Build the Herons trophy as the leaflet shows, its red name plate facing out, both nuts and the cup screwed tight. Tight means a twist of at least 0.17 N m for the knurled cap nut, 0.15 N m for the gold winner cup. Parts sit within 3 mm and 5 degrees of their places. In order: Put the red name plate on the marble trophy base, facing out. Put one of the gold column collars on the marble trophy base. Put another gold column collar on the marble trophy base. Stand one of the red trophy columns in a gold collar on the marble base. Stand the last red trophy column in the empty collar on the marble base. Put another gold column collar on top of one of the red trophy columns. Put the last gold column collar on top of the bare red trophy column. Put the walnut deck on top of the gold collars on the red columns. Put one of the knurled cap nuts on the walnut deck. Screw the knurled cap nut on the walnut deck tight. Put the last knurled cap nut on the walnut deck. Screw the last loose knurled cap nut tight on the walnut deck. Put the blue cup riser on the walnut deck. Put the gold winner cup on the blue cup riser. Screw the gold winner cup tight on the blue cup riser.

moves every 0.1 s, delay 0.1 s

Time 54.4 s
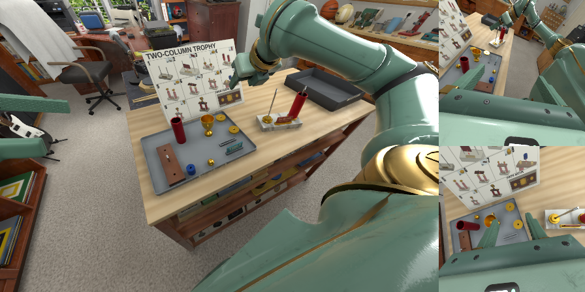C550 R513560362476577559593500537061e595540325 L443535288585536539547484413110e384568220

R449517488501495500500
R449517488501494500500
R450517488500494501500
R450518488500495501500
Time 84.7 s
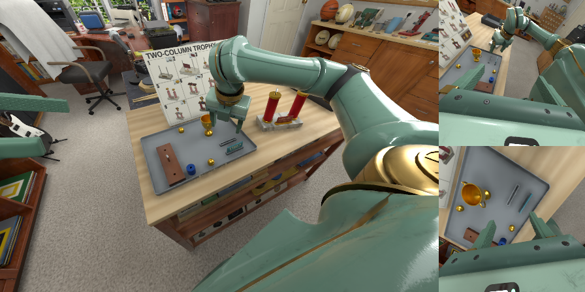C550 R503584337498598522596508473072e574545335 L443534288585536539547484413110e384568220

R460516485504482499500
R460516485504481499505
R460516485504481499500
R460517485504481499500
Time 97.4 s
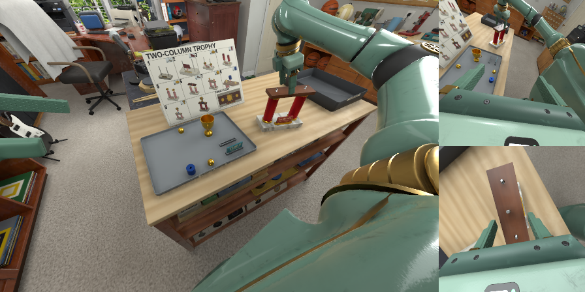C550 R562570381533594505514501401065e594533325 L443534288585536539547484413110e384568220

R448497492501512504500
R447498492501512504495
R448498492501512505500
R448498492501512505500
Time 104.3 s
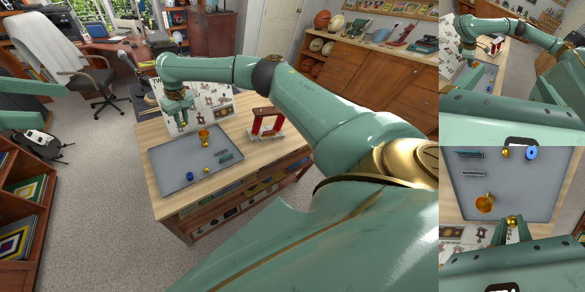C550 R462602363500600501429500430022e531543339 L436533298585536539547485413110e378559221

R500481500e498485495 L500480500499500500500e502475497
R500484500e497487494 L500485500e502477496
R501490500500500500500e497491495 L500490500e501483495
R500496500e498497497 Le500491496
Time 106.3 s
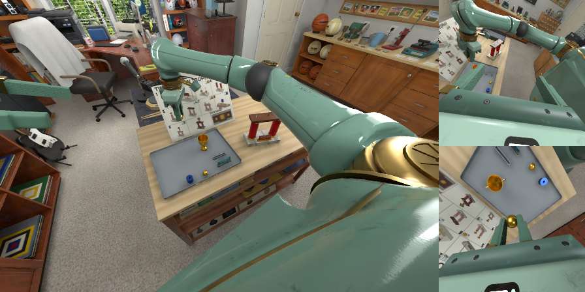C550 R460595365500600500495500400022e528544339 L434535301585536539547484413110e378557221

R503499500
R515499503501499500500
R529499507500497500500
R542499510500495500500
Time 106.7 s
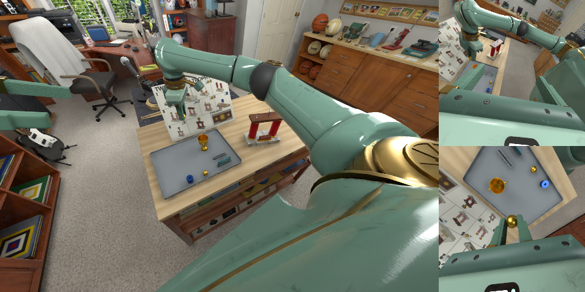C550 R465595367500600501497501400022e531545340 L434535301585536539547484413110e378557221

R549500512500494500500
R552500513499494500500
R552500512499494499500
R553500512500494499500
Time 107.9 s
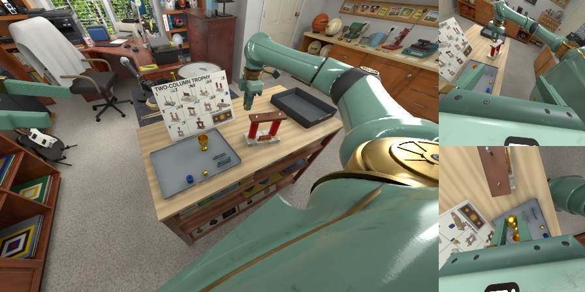C550 R532595384499600500525500403022e582546334 L434535301585536539547484413110e378557221

R551500513501494500500
R552500513501494499500
R551502512501494499500
R541513510500494500500
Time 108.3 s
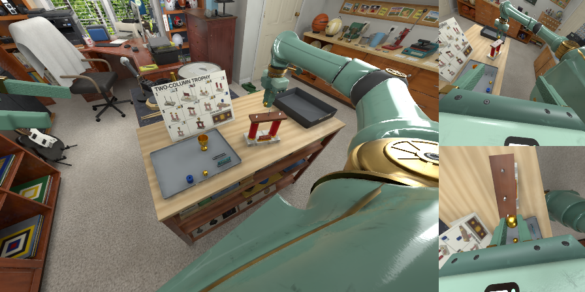C550 R555595390499600500534500406022e592545328 L434535301585536539547484413110e378557221

R530525508500494500500
R516528504501495499500
R504523501501497499500
R500513499
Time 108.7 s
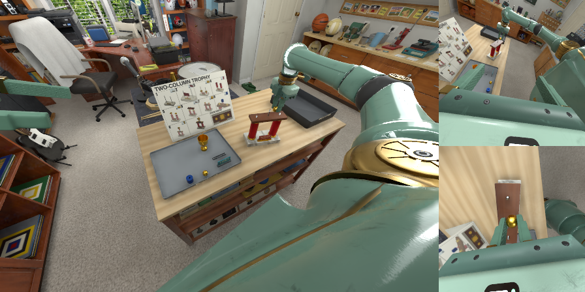C550 R566606392500600500541500409022e595547326 L434535301585536539547484413110e378557220

R499504499
hold
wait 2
R511499505
R522500510
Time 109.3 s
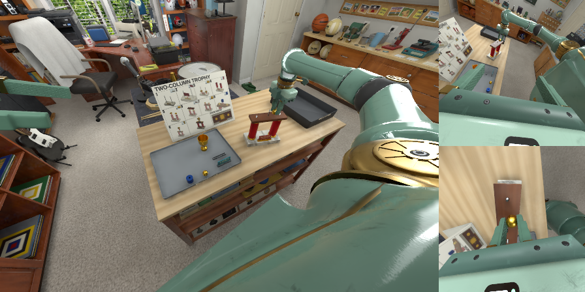C550 R566608392500600500542500409022e595548326 L434535301585536539547484413110e378557221

R522502509
R516503506
R508504504
R502506501
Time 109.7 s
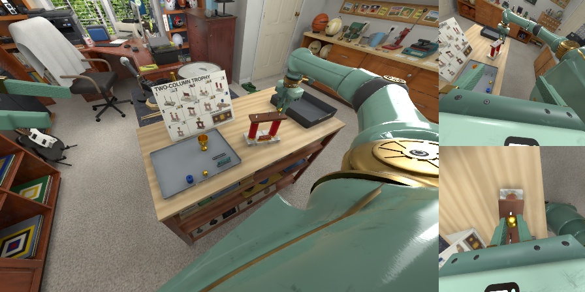C550 R574609396500600500542500409022e594549326 L434535301585536539547484413110e377557221

R500508500
R501508500
R500505499
R500501499
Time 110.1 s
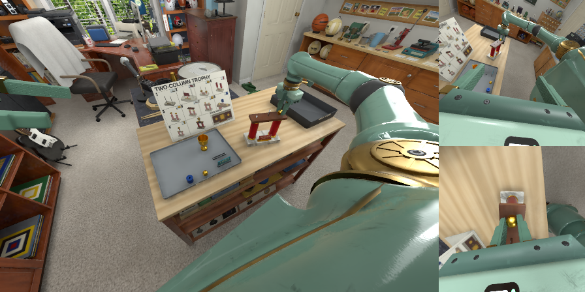C550 R575612397500600500542500409022e593550327 L434535301585536539547484413110e378557221

hold
hold
R500501499500522500500
R500501499500544500500
R500501499500551501500
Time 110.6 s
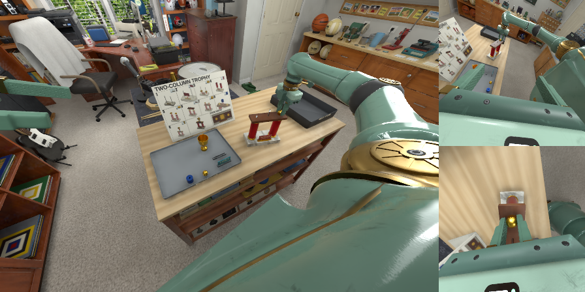C550 R575612397500600500529500404022e594550327 L434535301585536539547484413110e378557221

R500501499499552501500
R500501499499553501500
R500501500499553500500e499495502
R500501500499553501500
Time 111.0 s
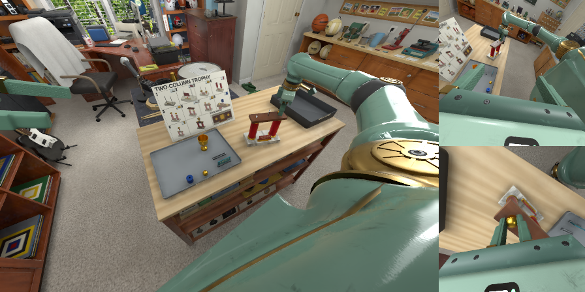C549 R575612397500600500453500412022e594549327 L434535301585536539547484413110e378557221

R500501500499553501500
R500501500499553501500
R500501501499553501500
R500500501500554501500
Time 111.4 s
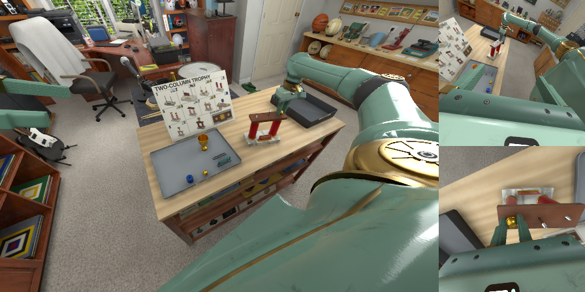C549 R575612396500600500404500472022e594547327 L434535301585536539547484413110e378556221

R501500501500553501500
R501500501500553501500
R501500501500553501500
R501500501500553501500
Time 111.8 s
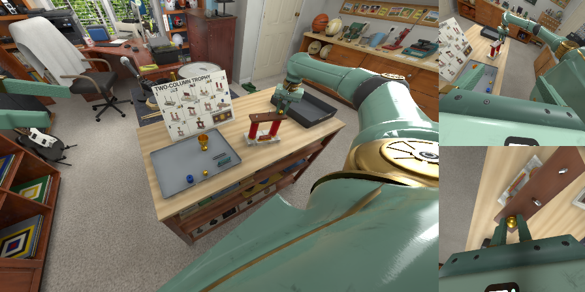C549 R574612396500600500413500550022e594547327 L434535301585536539547484413110e378556221

R501500500500553501500
R502500500499553501500
R502500500499553500500
R502500500499553500500e499494501
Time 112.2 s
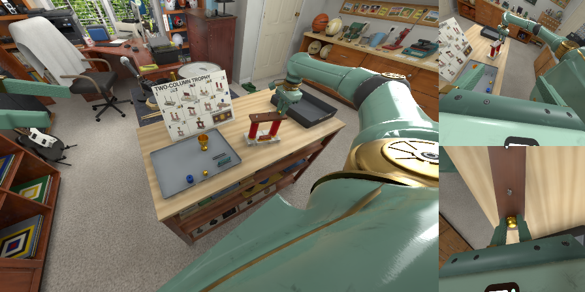C550 R574612396499600500476500597022e594547327 L434535301585536539547484413110e378556221

R502500500499549500500
R502500499500530500500
R502500499500511500500
hold
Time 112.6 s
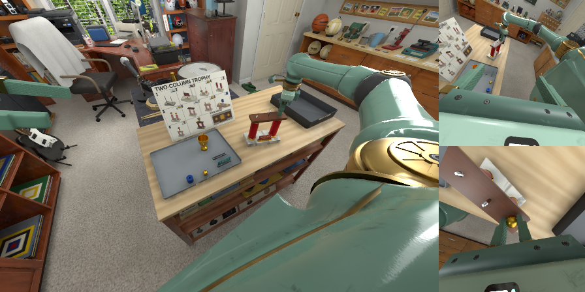C550 R574613397499600501540500592022e594546327 L434535301585536539547484413110e378557221

hold
R502500499500477499514
R502500499500453499510
R502500499500445499500
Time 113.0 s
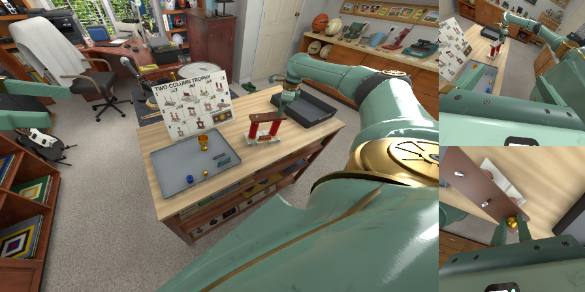C550 R574613397499600501529500596022e594546327 L434535301585536539547484413110e378557221

R500500499501446500500
R500500499501446500500
R500499500501446499500
R499499500501446499500
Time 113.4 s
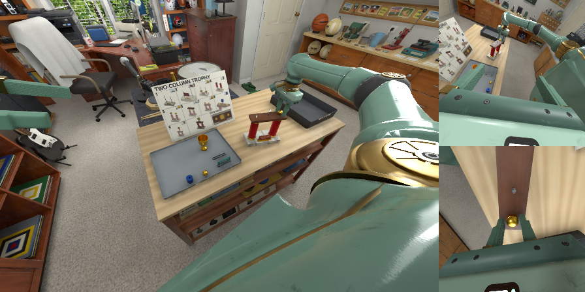C550 R575613396499600500448499585032e594547327 L434535301585536539547484413110e378557221

R500500500500446500500
R501500499500446500500
R500499499501446499500
R500499500501445499500
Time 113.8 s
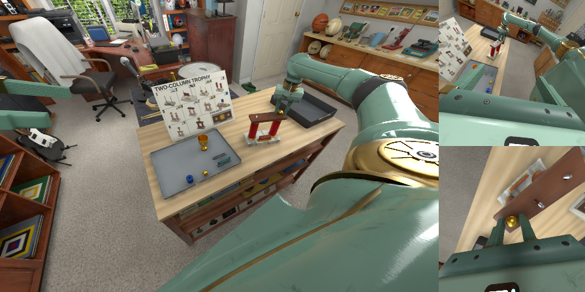C550 R574613396499600500402499520032e594548327 L434535301585536539547484413110e378557221

R500499500501446500500
R500500499500445500500
R501500499501446499500e501498500
R500500500501447499500
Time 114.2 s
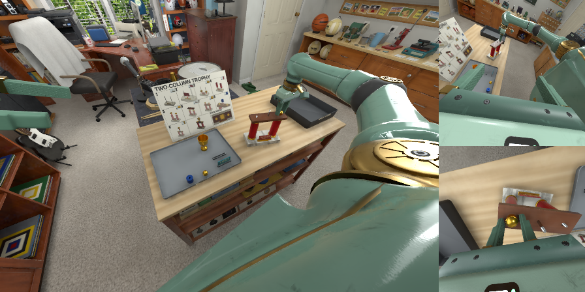C550 R574613396499600500420499440032e594549327 L434535301585536539547484413110e378557221

R500499500501446500500
R500499500501445500500
R501499500501446499500
R500500499501446499500
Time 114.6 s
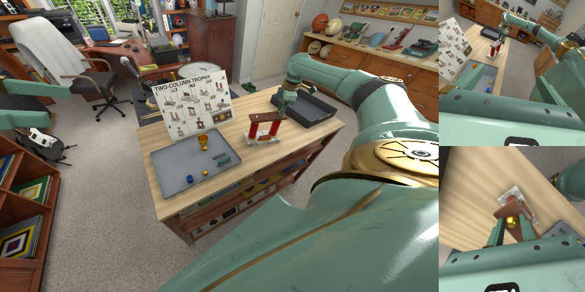C550 R574612397499600500491500400032e594549327 L434535301585536539547484413110e378556221

R500500499501446500500
R500499500501446500500
R500499500501446499500
R500500499501445499500
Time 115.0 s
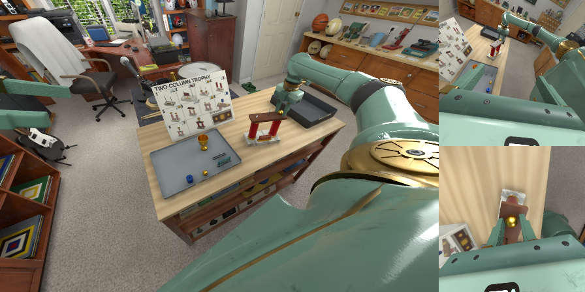C550 R574612396499600500567501426032e594550326 L434535301585536539547484413110e378556221

R500500499500446500500
R500499500500446500500e499498500
R500500500501446499500
R500499500501446500500
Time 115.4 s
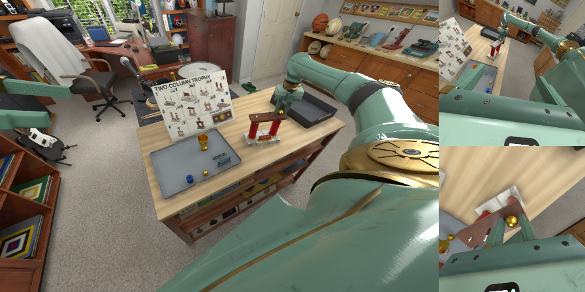C550 R574613396500600499600501501032e593550327 L434535301585536539547484413110e378556221

R500500499501450500500
R500501500501469500500
R500502500
R500501500500499500500
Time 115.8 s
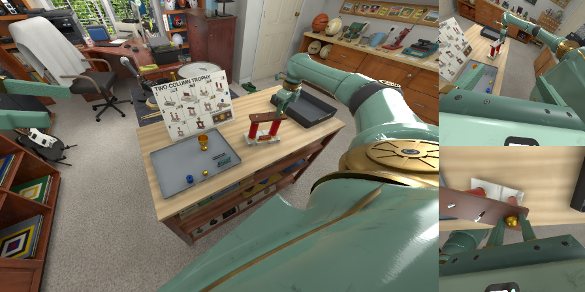C550 R574613396500600500577500563032e594551326 L434535301585536539547484413110e378556221

hold
hold
R500499499500522500468
R500499499500544500500
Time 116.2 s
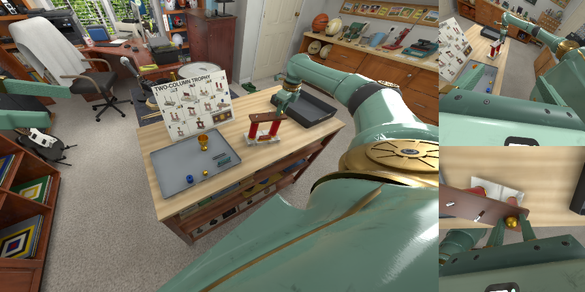C550 R574613396500600500580500560031e593551327 L434535301585536539547484413110e378556221

R500500500499550501500
R500500500499550501500
R500500500500551500500
R500500500500551501500
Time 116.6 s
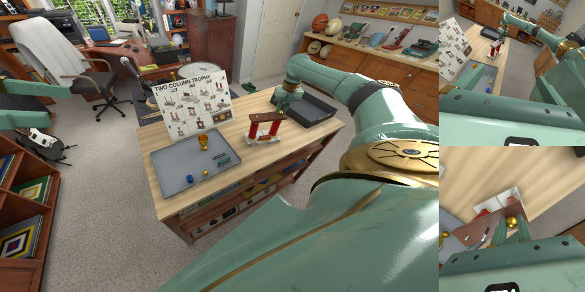C550 R574613397500600500599500488022e593551327 L434535301585536539547484413110e378556221

R500500500499551501500
R501500500499551501500
R501500500500551501500
R501500500499551500500e500494500
